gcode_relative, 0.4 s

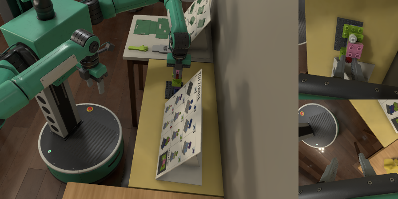R 408 -145 329, 0 1 -100, 99 -11 0, 51. L 571 252 141, 1 -1 -100, 91 42 0, 15. Camera 945 -644 1061, -34 56 -75, 86 51 0

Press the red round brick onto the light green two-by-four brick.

T1 G91 G1 X0.0 Y0.1 Z0.0
T2 G91 G1 X-0.5 Y0.7 Z1.0 A0.0 B0.0 C0.0 S32.5
